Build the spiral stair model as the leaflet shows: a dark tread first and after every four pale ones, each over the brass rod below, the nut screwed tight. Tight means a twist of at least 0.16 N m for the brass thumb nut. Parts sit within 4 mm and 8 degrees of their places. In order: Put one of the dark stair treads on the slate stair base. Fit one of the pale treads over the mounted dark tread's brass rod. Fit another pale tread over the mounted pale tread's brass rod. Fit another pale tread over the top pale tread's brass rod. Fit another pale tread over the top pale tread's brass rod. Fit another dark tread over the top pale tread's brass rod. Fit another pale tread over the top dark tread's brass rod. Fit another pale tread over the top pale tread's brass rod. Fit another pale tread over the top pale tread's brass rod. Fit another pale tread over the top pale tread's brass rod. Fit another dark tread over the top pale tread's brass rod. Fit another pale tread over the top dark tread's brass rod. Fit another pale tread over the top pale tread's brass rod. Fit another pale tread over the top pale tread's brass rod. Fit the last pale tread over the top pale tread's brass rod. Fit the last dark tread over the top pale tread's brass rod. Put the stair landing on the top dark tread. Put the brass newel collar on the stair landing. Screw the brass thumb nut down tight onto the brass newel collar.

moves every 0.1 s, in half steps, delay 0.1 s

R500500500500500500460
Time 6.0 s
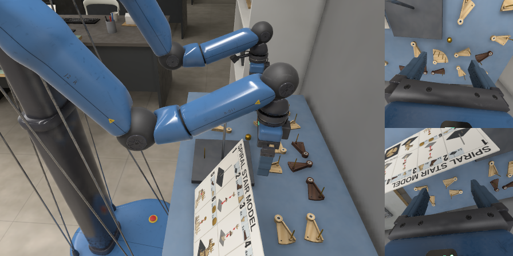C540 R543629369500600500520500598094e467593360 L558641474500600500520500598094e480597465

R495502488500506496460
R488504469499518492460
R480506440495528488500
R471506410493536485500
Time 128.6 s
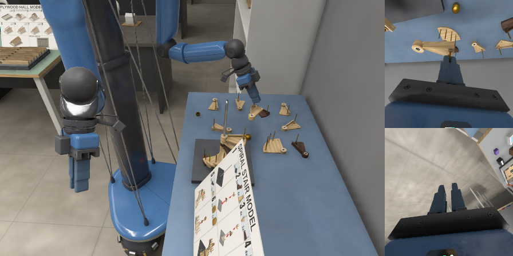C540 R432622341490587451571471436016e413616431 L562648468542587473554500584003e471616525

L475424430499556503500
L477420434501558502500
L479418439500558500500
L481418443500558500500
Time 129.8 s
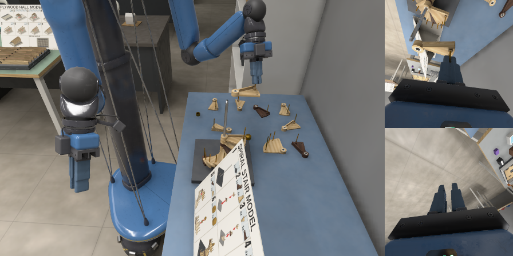C540 R432622341490587451571471436016e413616431 L552615444506587451599500513003e498615507

L475500490
L472504489
L476506492
L484508494
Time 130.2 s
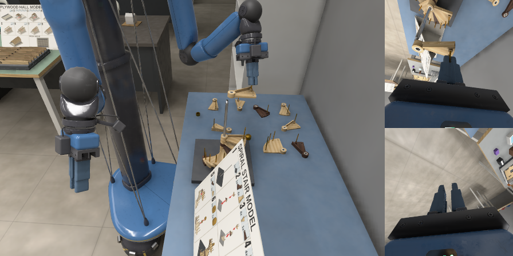C540 R432622341490587451571471436016e413616431 L547616441506587451599500513003e494615509

L492510497
L497512499
L499512498
L500514500
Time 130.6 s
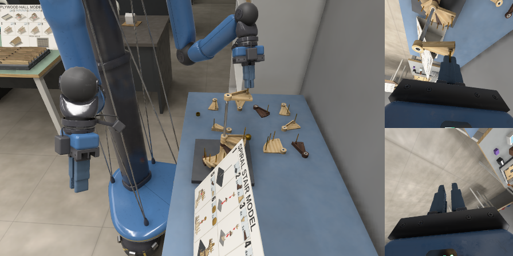C540 R432622341490587451571471436016e413616431 L546618441506587451599500513003e493616510

L500516500
L500510500
hold
hold
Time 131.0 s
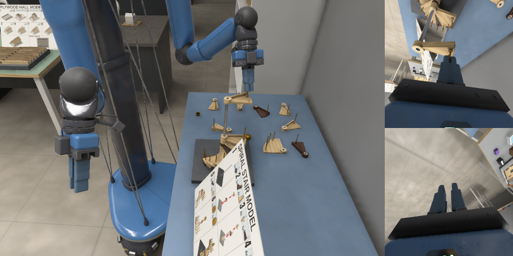C540 R432622341490587451571471436016e413616431 L545620441506587451599500513003e491616511

hold
L500516500
L500538500
L501572502
L501596502
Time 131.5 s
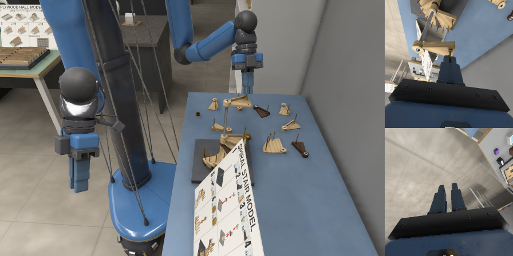C540 R432622341490587451571471436016e413616431 L545626440506587451599501513003e487616514

L501586502
L501562502
L501532502
L501510502
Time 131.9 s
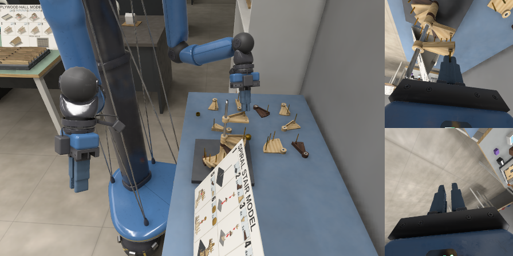C540 R432622341490587451571471436016e413616431 L545643441506587451599501513003e482616518

hold
hold
L500506500
L500512500
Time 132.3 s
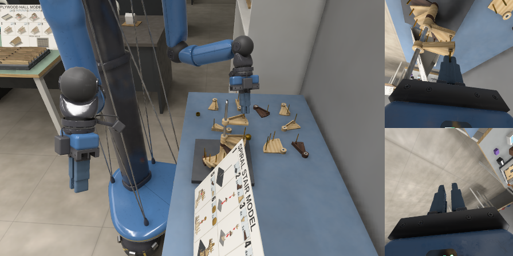C540 R432622341490587451571471436016e413616431 L545644441506587451599500513003e482616518

L500516500
L500520500
L502530499
L501540497502502499500
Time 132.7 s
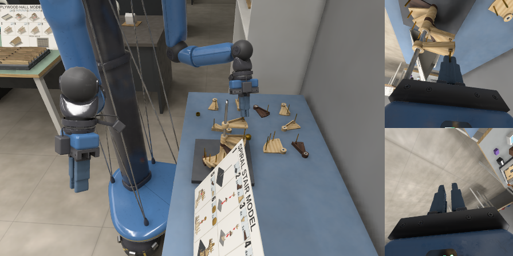C540 R432622341490587451571471436016e413616431 L545649440506587451599500513003e481616519

L499542498
L500540500499504498500
L500530500
L500518500500500500500
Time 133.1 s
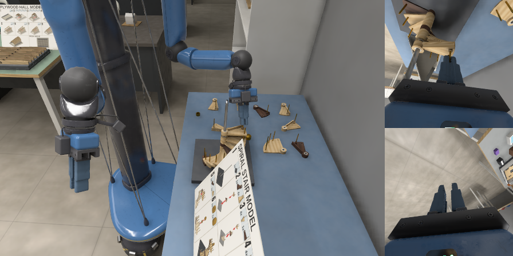C540 R432622341490587451571471436016e413616431 L545658440506587451599500510003e481616519

hold
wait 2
L500500500
L500500500500500500513
hold
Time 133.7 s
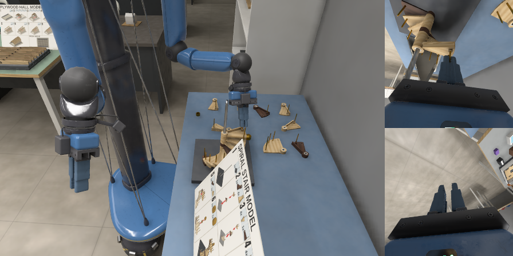C540 R432622341490587451571471436016e413616431 L545659440505587451599500511003e481616519

hold
hold
hold
hold
L500488500
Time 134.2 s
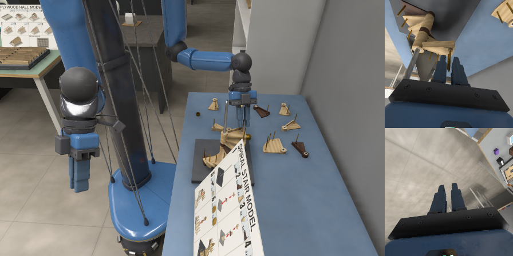C540 R432622341490587451571471436016e413616431 L545659440506587451599500511016e481616519

L500468500
L504448503
L507434505
L527450520500494500500
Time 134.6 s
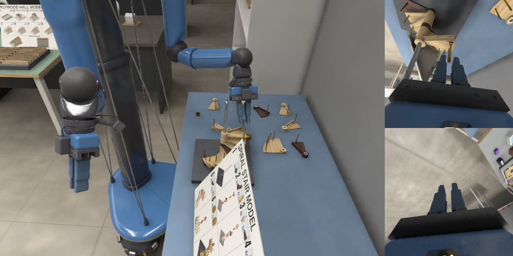C540 R432622341490587451571471436016e413616431 L546650441506587451599500511016e482616518

L567488546500486500500
L590516563500484500500
L596528569500484500500
L596530569500484500500
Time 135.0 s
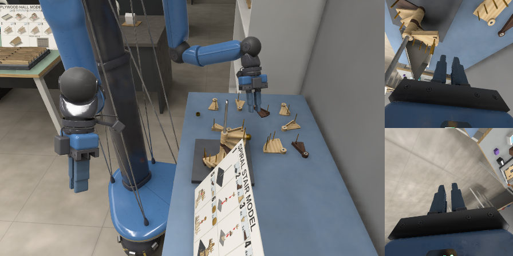C540 R432622341490587451571471436016e413616431 L563649453511587451598500522016e487616516

L592532571500484500500
L590532572500484500500
L590534572502484499500
L591534574502484499500
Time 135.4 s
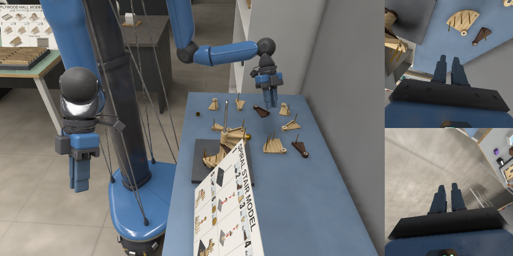C540 R432622341490587451571471436016e413616431 L581655467515587452595501532016e497615514

L591536574502482499500
L589536574501482497500
L586536576501482497500
L585538579500480500500
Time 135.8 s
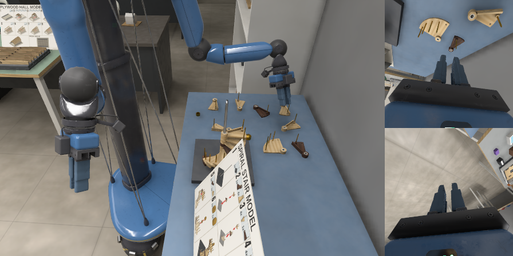C540 R433622341490587451571471436016e413616431 L601663483522586455590500543016e510612516

L583538580500480500500
L572534570502482499500
L551528555502486499500
L530516534502492499500
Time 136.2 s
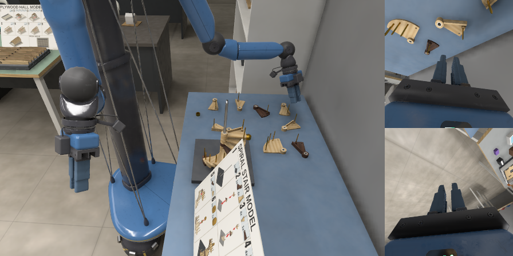C540 R433622341490587451571471436016e413616431 L618671499527586458583501555016e524606520

L511506514
hold
hold
hold
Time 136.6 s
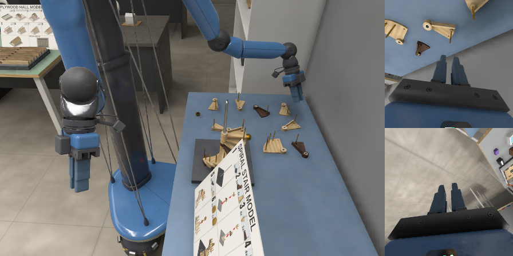C540 R432622341490587451571471436016e413616431 L620673502528587459582500557016e525606521

hold
hold
R500510500e500510500 L500510500e498512501
R500526500e500526500 L500526500e498528501
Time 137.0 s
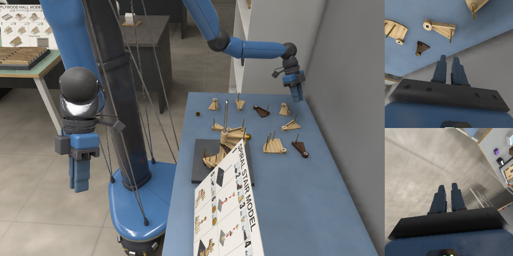C540 R433622341490587451571471436016e413617431 L620673502528587459582500557016e525607521

R500540500e500538500 L500538500e500540500
R500542500e500542500 L500542500e500542500
R500538500e502540499 L500538500e498542501
R500526500e501530497 L500526500e497532499
